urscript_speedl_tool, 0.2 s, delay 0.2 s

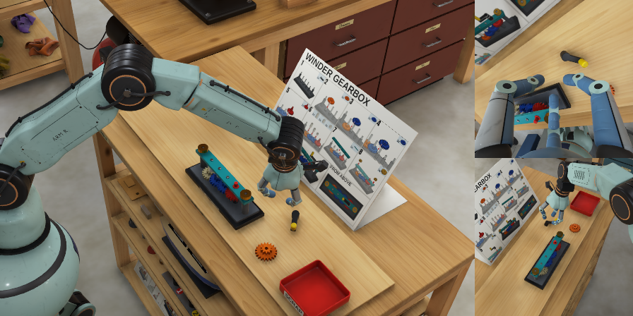R 133 1113 1041, 5 96 28, -41 28 -87, 35, tips 0 -26 146, 23 13 146, -21 12 146. Base. Camera 1222, 1 69 72, 100 -2 0

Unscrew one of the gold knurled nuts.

speedl(in_tool([-0.121, 0.099, -0.050, -0.38, 0.30, 1.41]), a=5)
rq_move(192)
set_thumb([0.000, 0.000, 0.000])
set_index([0.000, 0.000, 0.000])
set_middle([0.000, 0.000, 0.000])
set_base([0.000, 0.000, 0.00])
